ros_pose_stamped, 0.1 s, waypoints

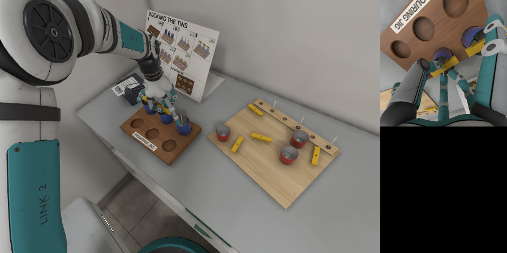R 529 393 106, 0 0 -100, 99 11 0, 20, tips 0 -18 147, 105 -35 136, 11 14 147, -10 15 147, -105 -34 136. Base. Camera 269 -102 672, 36 49 -80, 69 -71 -12
pose: {position: {x: 0.5288, y: 0.3928, z: 0.1062}, orientation: {x: -0.668, y: -0.744, z: 0.002, w: 0.001}}
gripper: {position: 0.0203}
thumb: {thumb_x: 0.0000, thumb_y: -0.0182, thumb_z: 0.1475}
index: {index_x: 0.1048, index_y: -0.0345, index_z: 0.1355}
middle: {middle_x: 0.0115, middle_y: 0.0144, middle_z: 0.1471}
ring: {ring_x: -0.0101, ring_y: 0.0147, ring_z: 0.1465}
little: {little_x: -0.1053, little_y: -0.0339, little_z: 0.1356}
base: {forward: 0.0000, left: 0.0000, turn_left: 0.000}

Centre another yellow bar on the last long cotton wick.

pose: {position: {x: 0.5355, y: 0.3715, z: 0.1481}, orientation: {x: -0.668, y: -0.744, z: 0.002, w: 0.001}}
gripper: {position: 0.0223}
thumb: {thumb_x: 0.0000, thumb_y: -0.0194, thumb_z: 0.1474}
index: {index_x: 0.1108, index_y: -0.0365, index_z: 0.1305}
middle: {middle_x: 0.0115, middle_y: 0.0154, middle_z: 0.1471}
ring: {ring_x: -0.0115, ring_y: 0.0160, ring_z: 0.1465}
little: {little_x: -0.1106, little_y: -0.0360, little_z: 0.1305}
base: {forward: -0.0002, left: 0.0000, turn_left: 0.000}
